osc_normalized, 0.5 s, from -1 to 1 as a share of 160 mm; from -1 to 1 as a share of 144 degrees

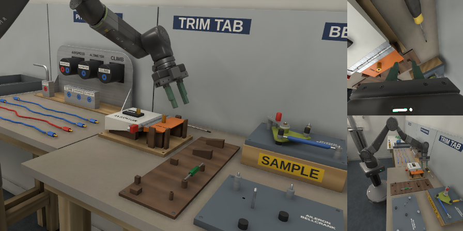R 605 411 124, 42 -22 -88, 79 57 23, 35. Base. Camera 570 -485 345, 2 96 -29, 100 0 8

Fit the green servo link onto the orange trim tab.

[0.092, -0.709, 0.001, 0.084, 0.033, -0.143, 0.36, 0.000, 0.000, 0.000]
